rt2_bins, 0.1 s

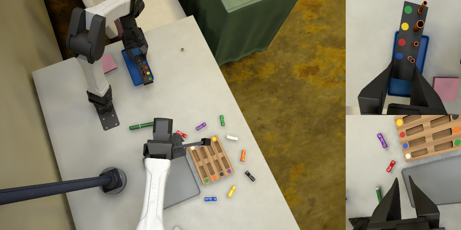R 290 12 116, 23 9 -97, -7 -99 -11, 23. L 268 410 67, -1 -35 -94, -100 4 -1, 40. Camera 198 -125 1061, 10 26 -96, 93 -38 0

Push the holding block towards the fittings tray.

0 128 128 128 128 128 128 177 126 139 125 128 128 131 154
